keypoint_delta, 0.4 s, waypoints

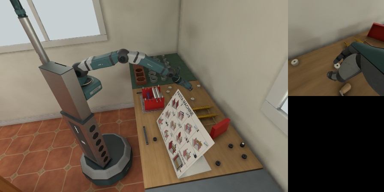R 303 761 1032, 31 80 51, 71 15 -68, 17, tips 15 25 124, 15 69 125, 6 44 74. Base. Camera 865, -5 62 78, 100 8 0

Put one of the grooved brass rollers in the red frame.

R500500500496500503503501497t500500500i500499500m500500500 B566495413
